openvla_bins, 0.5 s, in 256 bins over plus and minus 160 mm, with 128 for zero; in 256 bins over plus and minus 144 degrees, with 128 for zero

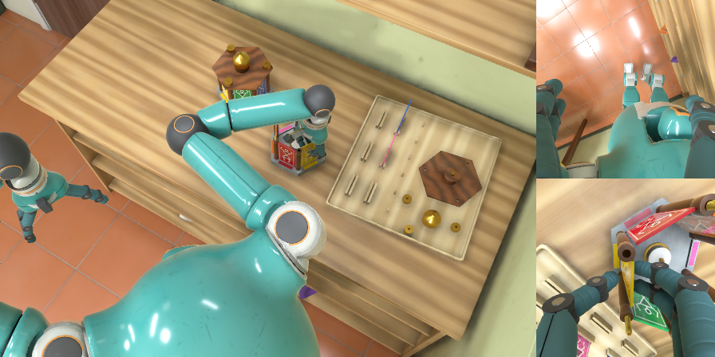R 110 -83 1326, -1 38 92, -53 -78 32, 14, tips 0 -16 145, 12 15 146, -12 15 147. L -392 71 965, 3 45 89, 88 -43 19, 126, tips 0 75 145, 12 -74 147, -12 -74 147. Base. Camera 1257, -3 -45 -89

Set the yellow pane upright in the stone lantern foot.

128 127 126 128 129 130 21 128 130 128 128 126 129 128 126 128 128 128 128 128 128 128 255 128 128 128 128 128 128 128 128 128 128 128 128
